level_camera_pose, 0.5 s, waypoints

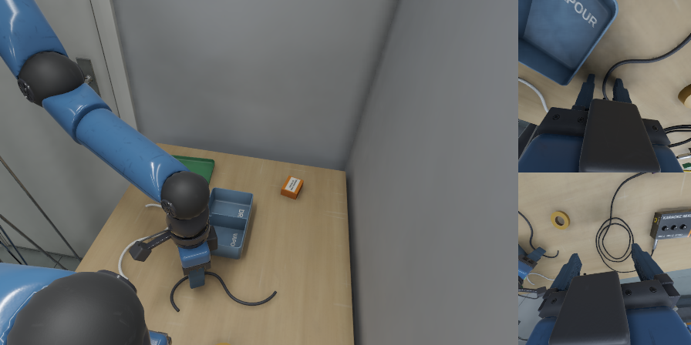R -95 445 86, 0 100 0, -19 0 -98, 94. L -90 613 365, 0 100 0, 35 0 -94, 36. Camera 626, 4 67 74, 100 -7 0
R476611271500600500481500402094 L478653341500600500535500406036

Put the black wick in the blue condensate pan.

L478654341500600500534500406001
